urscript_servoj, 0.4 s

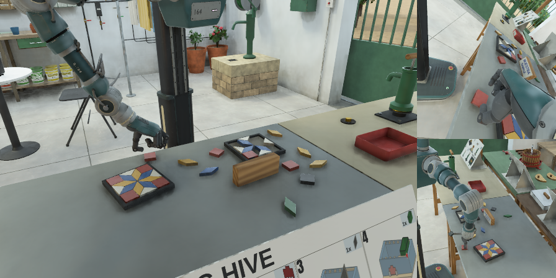R joints -25 89 -54 114 40 11 -11, 154 -294 829, 0 1 -100, 47 88 1, 31, tips 15 16 108, 16 79 108, 6 44 74, -10 40 66, -21 39 59. Torso joints 843. Base. Camera 956 -732 1312, -68 59 -45, 67 75 -3
servoj([-0.4407, 1.5528, -0.9414, 1.9830, 0.7037, 0.1873, -0.1987])
rq_move(173)
set_thumb([0.015, 0.016, 0.108])
set_index([0.016, 0.079, 0.108])
set_middle([0.006, 0.044, 0.074])
set_ring([-0.010, 0.040, 0.066])
set_little([-0.021, 0.039, 0.059])
set_torso([0.843])
set_base([0.000, 0.000, 0.0000])

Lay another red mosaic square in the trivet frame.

servoj([-0.4330, 1.5267, -0.9470, 1.9524, 0.6324, 0.1908, -0.1353])
set_thumb([0.015, 0.015, 0.108])
